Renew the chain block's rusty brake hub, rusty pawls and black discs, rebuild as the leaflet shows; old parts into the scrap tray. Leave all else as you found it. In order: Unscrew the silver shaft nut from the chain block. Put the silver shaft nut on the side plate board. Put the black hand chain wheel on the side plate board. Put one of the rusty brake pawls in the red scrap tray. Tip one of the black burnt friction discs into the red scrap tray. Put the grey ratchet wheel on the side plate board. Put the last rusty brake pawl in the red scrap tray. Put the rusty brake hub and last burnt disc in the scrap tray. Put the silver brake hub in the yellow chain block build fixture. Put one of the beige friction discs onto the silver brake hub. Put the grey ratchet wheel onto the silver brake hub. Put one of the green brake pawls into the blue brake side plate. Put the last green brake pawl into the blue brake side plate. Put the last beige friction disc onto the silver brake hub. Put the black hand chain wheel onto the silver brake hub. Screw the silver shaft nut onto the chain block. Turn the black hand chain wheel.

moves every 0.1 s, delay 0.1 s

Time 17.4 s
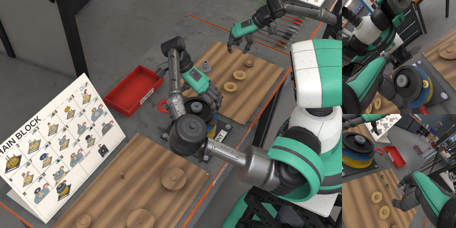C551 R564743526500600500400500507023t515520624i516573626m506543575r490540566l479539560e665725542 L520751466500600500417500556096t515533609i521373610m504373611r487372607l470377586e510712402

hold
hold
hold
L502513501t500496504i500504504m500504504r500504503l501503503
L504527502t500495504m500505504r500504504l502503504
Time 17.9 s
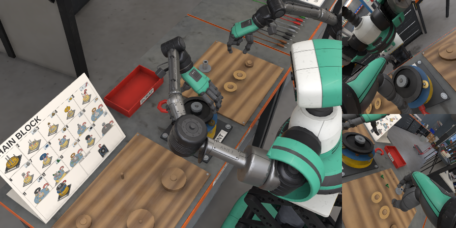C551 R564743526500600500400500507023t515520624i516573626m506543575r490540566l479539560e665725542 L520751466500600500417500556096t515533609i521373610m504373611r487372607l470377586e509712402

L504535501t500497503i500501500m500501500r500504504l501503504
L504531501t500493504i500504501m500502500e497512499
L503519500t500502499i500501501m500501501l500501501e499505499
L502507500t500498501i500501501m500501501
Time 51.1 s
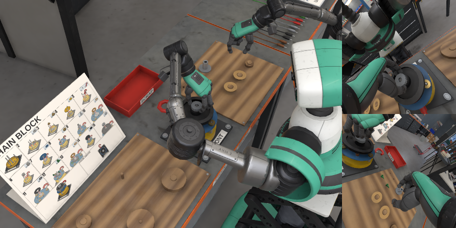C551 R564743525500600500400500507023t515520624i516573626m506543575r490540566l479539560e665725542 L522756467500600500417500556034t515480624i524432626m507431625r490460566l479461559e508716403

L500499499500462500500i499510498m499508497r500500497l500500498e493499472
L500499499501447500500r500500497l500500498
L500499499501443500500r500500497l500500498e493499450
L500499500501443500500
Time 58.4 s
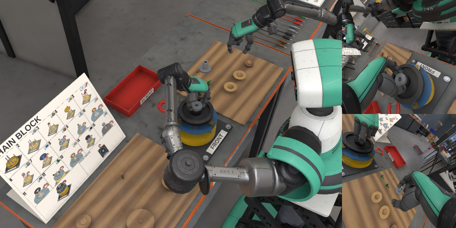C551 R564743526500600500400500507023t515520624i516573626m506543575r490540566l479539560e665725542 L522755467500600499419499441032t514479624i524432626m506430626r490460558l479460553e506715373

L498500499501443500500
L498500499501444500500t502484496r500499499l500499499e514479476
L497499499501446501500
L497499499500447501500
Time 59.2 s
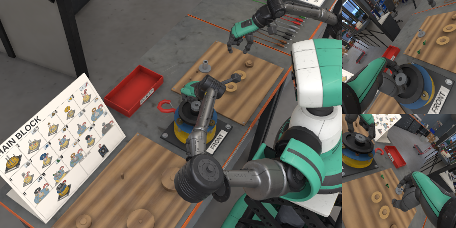C551 R564743526500600500400500507023t515520624i516573626m506543575r490540566l479539560e665725542 L522755468501600500553499415032t517479624i524432626m506431625r490457556l478458551e515697363

L498499499500443501500
L499499499500443501500t498482496m501508497e518472555
L500499499500443501500
L501499499499447501500e518486551
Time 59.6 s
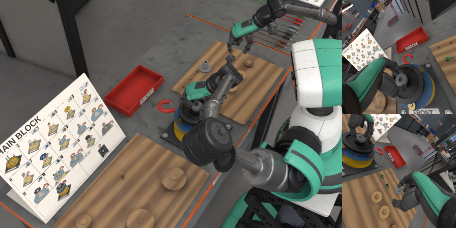C551 R564743526500600500400500507023t515520624i516573626m506543575r490540566l479539560e665725542 L521755467501600500597499477032t517480624i524433626m506433625r490457556l478458551e520685381

L501500499499453500500
L502500499500467500500
L502500499500483500500
hold
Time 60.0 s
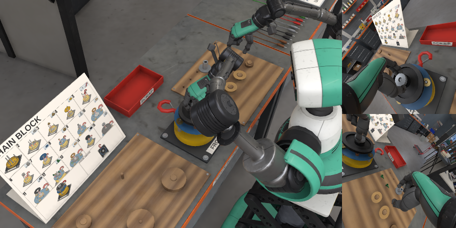C551 R564743526500600500400500507023t515520624i516573626m506543575r490540566l479539560e665725542 L521755467500600500592500540032t514480624i524433626m507431625r490457556l478458551e526682398

hold
hold
L501500500500503500500t501491499i499505499m500505499
L501500500500507500500t500501500i500501500m500501500
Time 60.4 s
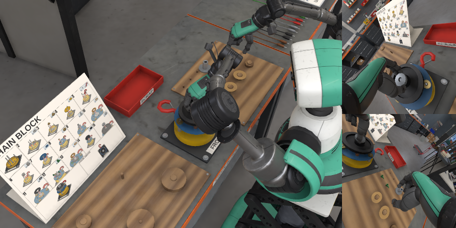C551 R564743526500600500400500507023t515520624i516573626m506543575r490540566l479539560e665725542 L521755467500600500590500544033t514480624i524433626m507431625r490457556l478458551e526682399

L501500500500516500500i500499500m500499500
L500500500500526500500t499501500i500499500m500498500e495499479
L499500500500540500500t499502500i500498500m500498500
L499499500500551500500t500503500i500498500m500498500e485509452
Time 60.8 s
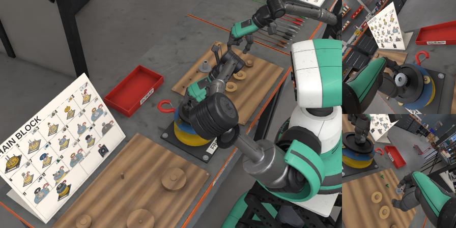C551 R564743526500600500400500507023t515520624i516573626m506543575r490540566l479539560e665725542 L521755467500600500598500520037t515482624i525431626m507429626r490457556l478458551e525682395

L499499499500558500500t500504500i499493500m500495500r500502504l501502502
L499499498500559500500t500502500r500501504l500501503e482526441
L499500498500559500500t500499500i499496499r500502507l501502506
L501500499500559500500t501497500l500500504e488535451
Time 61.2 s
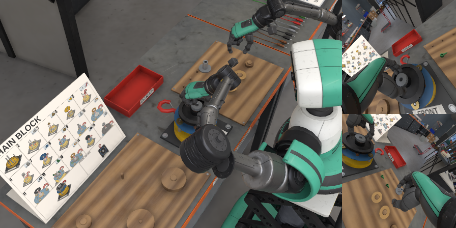C551 R564743525500600500400500507023t515520624i516573626m506543575r490540566l479539560e665725542 L521755467500600499584500445046t514485624i524424626m507425626r490458559l478459553e518688375

L501500500501557500500r500500504l500500502
L501500500501554499500r500500502l500500502
L500500499500552499500r500500502
L501500499500552499500
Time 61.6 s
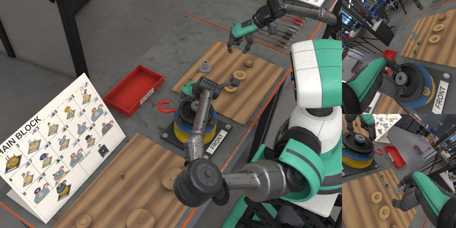C551 R564743525500600500400500507023t515520624i516573626m506543575r490540566l479539560e665726542 L522755467500600499522499402043t515482624i523424625m507424626r490459564l478460557e514702360

L501500499501553499500r500500502l501500501
L500500500501554499500
L500499500500556499500e487517531
L501499500500558499500l500501501
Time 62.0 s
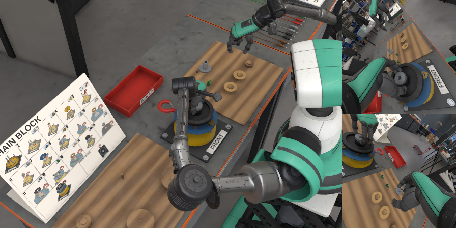C551 R564743525500600500400500507023t515520624i516573626m506543575r490540566l479539560e665726542 L522755467499600500452499412043t515482624i523424625m507424626r490459566l479460559e509712362

L501500500500559499500e491508547
L500501500500560499500
L500499500499560499500e499503554
L501500500499560500500
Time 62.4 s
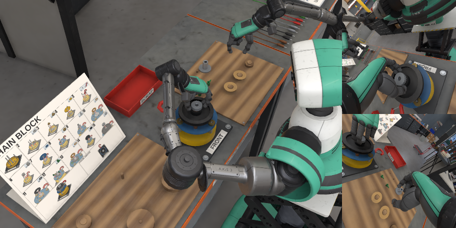C551 R564743525500600500400500507023t515520624i516573626m506543575r490540566l479539560e665725542 L522755467499600501403500474043t515482624i523424625m507424626r490459566l478461560e506716379

L501500500499557500500e507498550
L501500500499550500500
L500499500498538500500
L500500500499521500500
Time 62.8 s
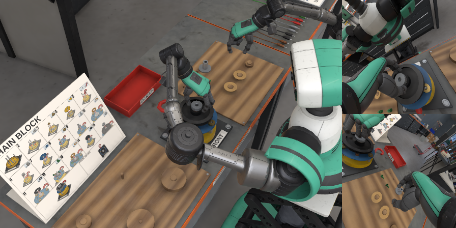C551 R564743526500600500400500507023t515520624i516573626m506543575r490540566l479539560e665725542 L522755467501600501411500546043t515482624i523424625m507424626r490459566l478461560e507716398

L500500500499508501500
hold
hold
Lt500498500i500501500m500503499
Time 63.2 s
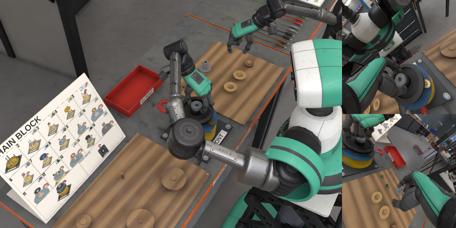C551 R564743525500600500400500507023t515520624i516573626m506543575r490540566l479539560e665725542 L522755467500600500417500556043t515482624i523424625m507424626r490459566l478461560e509716403

Lt500495500i500504500m500506499
hold
Lt499500500i500504500m500505500
Li500504500m500501500
Lt500501500i500504500m500499500
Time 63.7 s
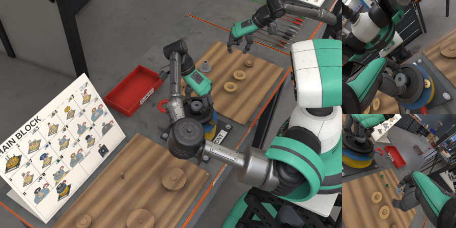C551 R564743526500600500400500507023t515520624i516573626m506543575r490540566l479539560e665725542 L522755467500600500417500556037t515480625i523428625m507429625r490459566l478461560e509716403

Li500504500
Li500504500
Lt500496499i500501500m500501500
Lt500491498i500502499m499504499r500500498l501500499
L500500500500499500500t500490498i499503499r500500497l501500497
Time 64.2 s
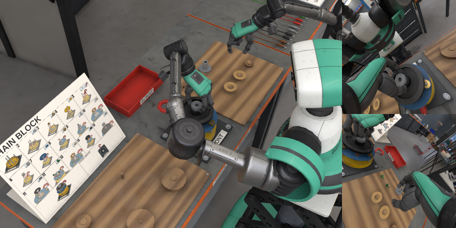C551 R564743525500600500400500507023t515520624i516573626m506543575r490540566l479539560e665725542 L522755467500600500417500556036t515481624i524432626m507429625r490459566l478461560e509716403

L500500500500482500500i499504499m500504499
L500499500501461500500t501490499i499505499m500504499r500500497l501500497e493498470
L500499499501448500500t501488499i499506499m500505499r500500497l501499497
L500498499501444500500t501487498i499507498m500506498
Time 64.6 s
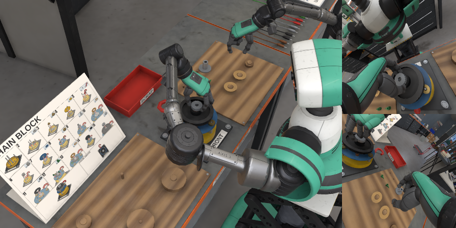C551 R564743526500600500400500507023t515520624i516573626m506543575r490540566l479539560e665725542 L522755467499600500403499526034t515479624i524431625m506429625r490460563l479461556e507716398

L500499500501443499500t502486497i499508498m500508497r500500497l500500498e496499449
L500498500501443499500t503484496i499509498m500509497l500500498
L499498500501443500500r500499497l500500498e504493448
L499498500501442500500t502485497r500499497l500499498
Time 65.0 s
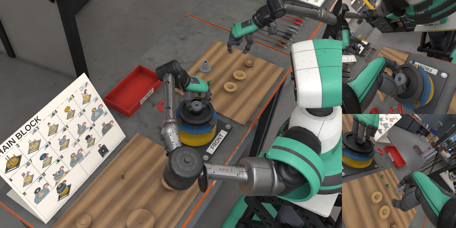C551 R564743526500600500400500507023t515520624i516573626m506543575r490540566l479539560e665726542 L522755467500600499413500451033t515478624i524431625m507429625r490460559l479460553e506716378

L499498500501442500500e512486457
L498498500501443500500
L497497500501445501500t501486497i498510497r500499499l500499499e515476475
L497497500501446501500
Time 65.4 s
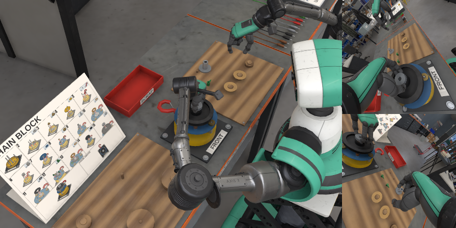C551 R564743526500600500400500507023t515520624i516573626m506543575r490540566l479539560e665725542 L522755467501600499473499404033t516477624i524431625m507429625r490459557l479459552e510711362

L497497500501447501500
L497497500501448501500r500499499
L496496500500447501500e510467521
L496496499500445501500e512463532
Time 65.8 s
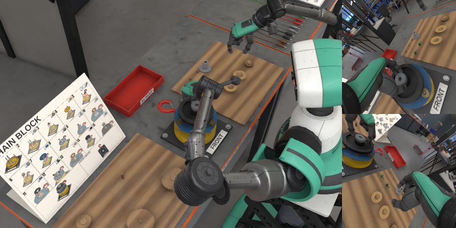C551 R564743526500600500400500507023t515520624i516573626m506543575r490540566l479539560e665725542 L522755467501600500542499409033t517478624i524431625m507429625r490458556l478459551e514701360

L496495499500443502500e514462542
L497495499500442502500t497485496e516466550
L499498500500442501500e518471555
L499499500499443501500
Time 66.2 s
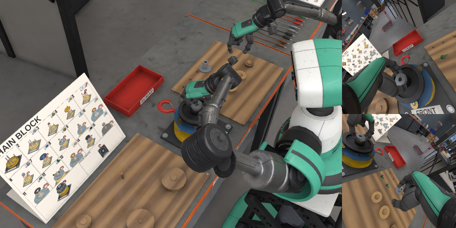C551 R564743526500600500400500507023t515520624i516573626m506543575r490540566l479539560e665725542 L522754467501600501594499466033t517479625i524432625m507431625r490457556l478459551e519687375

L500499499499447501500i499508499m500506498
L501499499499453501500e515493543
L501500499499465500500
L501500499499481500500
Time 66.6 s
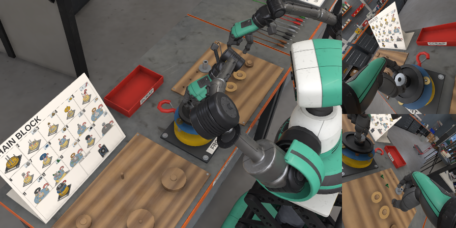C551 R564743526500600500400500507023t515520624i516573626m506543575r490540566l479539560e665725542 L522754468500600500594500535033t515479624i524432625m507430625r490457556l478459551e525681395

hold
L501499499500500500500
hold
L501498499
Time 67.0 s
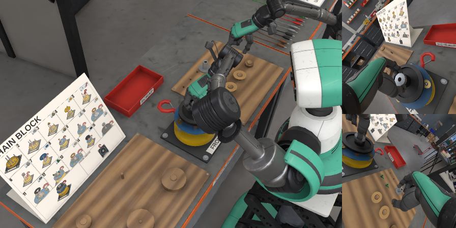C551 R564743526500600500400500507023t515520624i516573626m506543575r490540566l479539560e665726542 L522754468500600500590500544033t515479624i524432626m507430625r490457556l478459551e527681399

L500490498
L497481497500502500500
L484481488500509500500t501484496m499508497
L467488478500517500500t502489498i499505498m499506498e488502456
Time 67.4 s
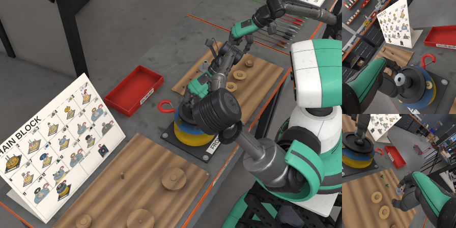C551 R564743526500600500400500507023t515520624i516573626m506543575r490540566l479539560e665726542 L521749467500600500591500542033t514479624i524432626m507430625r490457556l478459551e527680397

L455497470500522500500e484510442
L450502467500524500500t502486498i499506498m500507498e484518438
L450506467500524500500t502485497i499508498e480534436
L450507467500524500500t502484496m500508497
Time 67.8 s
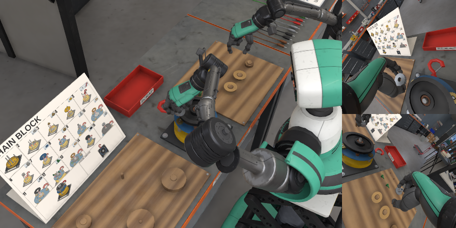C551 R564743525500600500400500507023t515520624i516573626m506543575r490540566l479539560e665726542 L503748455500600500599500513033t515479624i524432625m506430625r490457556l478459551e521684377

L453515468500523501500
L456523470500522501500
L464535476500518501500e495545462
L473546483500513500500e496539473
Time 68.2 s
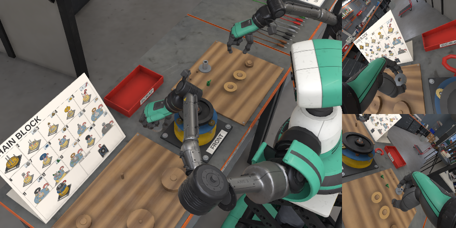C551 R564743525500600500400500507023t515520624i516573626m506543575r490540566l479539560e665726542 L485755443500600500598500482033t516479624i524432625m506430625r490457556l478459551e517700354

L484555490500508500500e495533486
L492557496e494527495
L498552499501501501500t500484497e494520501
L500544501e494517503
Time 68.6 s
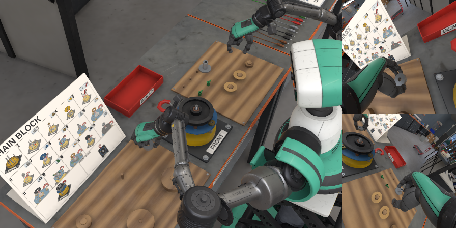C551 R564743526500600500400500507023t515520624i516573626m506543575r490540566l479539560e665725542 L479777439501600499596499472033t516479624i524432625m506430625r490457556l478459551e515714347

L501531501e495515503
L501522500e496512502
L500511500
hold
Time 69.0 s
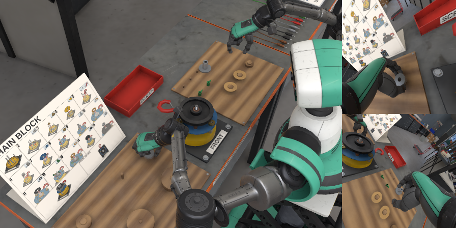C551 R564743526500600500400500507023t515520624i516573626m506543575r490540566l479539560e665726542 L479789439500600500596500472033t515479624i524432625m506430625r490457556l478459551e513720348

hold
hold
Lt500491499i499504499m500504499
L500498500t500499500i500501500m500501500
Lt500501500i500499500m500499500
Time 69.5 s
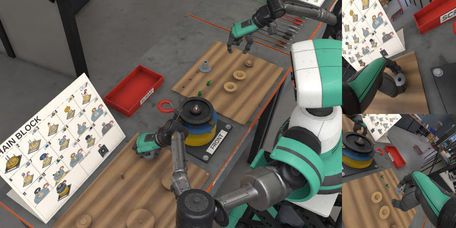C551 R564743526500600500400500507023t515520624i516573626m506543575r490540566l479539560e665725542 L479789439500600500596500472033t515479624i524432625m506430625r490457556l478459551e513720349

L501495500t500501500i500498500m500498500
L501484500t500501500i500498500m500498500
L501470500t500502500i500497500m500497500
L501455500t500507500i500490500m500492500r500502502l500501502
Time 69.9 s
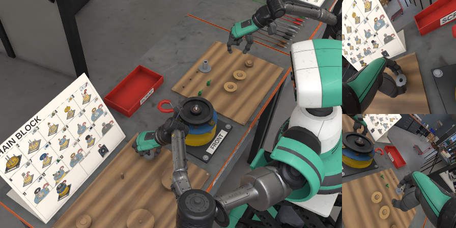C551 R564743526500600500400500507023t515520624i516573626m506543575r490540566l479539560e665725542 L479785439500600500596500472037t515481625i524430625m506428625r490457556l478459551e513720348

L502447501t500510500i500487500m500489500r500502506l500502505
L508443504t500508500i500489500m500491500r500500505l500501504e504480503
L515445509t500504500r500501503
L526452517r500500502l501500502
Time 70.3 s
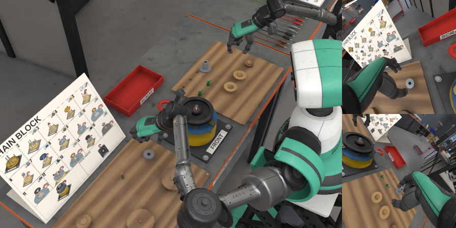C551 R564743525500600500400500507023t515520624i516573626m506543575r490540566l479539560e665726542 L481764440500600500596501472059t515490625i524417625m506417625r490459561l478460555e515715347

L535462523
L543475528r500500502l500500502
L548484531r500500502l500500502e497474534
L550491533r500500502e498474539
